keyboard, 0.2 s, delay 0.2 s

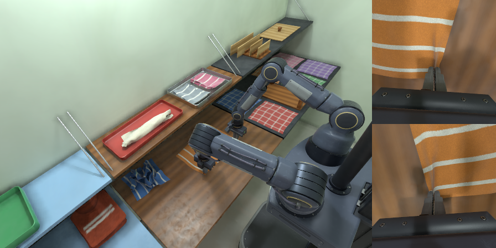R 219 1000 887, 0 100 0, -70 0 72, 2. L 10 1000 665, 0 100 0, 77 0 -64, 2. Base. Camera 1013, -7 69 73, 100 10 0

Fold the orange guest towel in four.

R> d5 r8 s5 q1 x2 L> d5 r8 s5 x2
